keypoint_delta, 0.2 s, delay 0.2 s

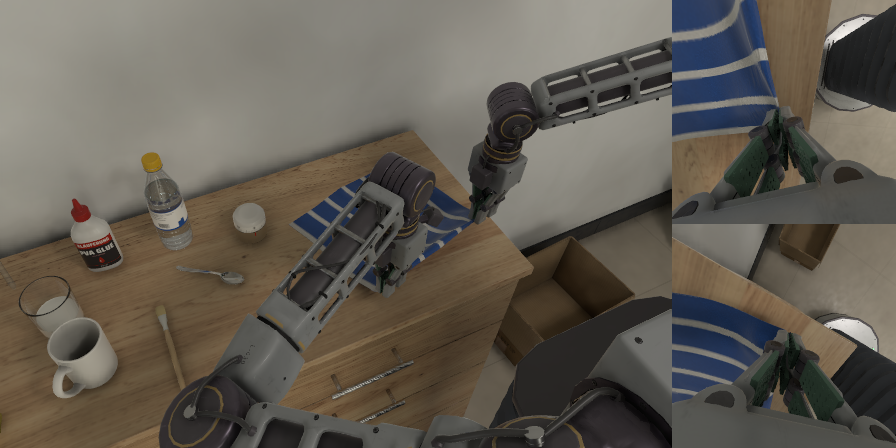R 278 780 729, -1 100 0, 61 1 -80, 2. L 90 779 563, 0 100 0, 73 0 -69, 2. Camera 1707, -1 75 66, 100 1 0

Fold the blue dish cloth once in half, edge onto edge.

R531444463496501503504501498 L536444463496499500504500496
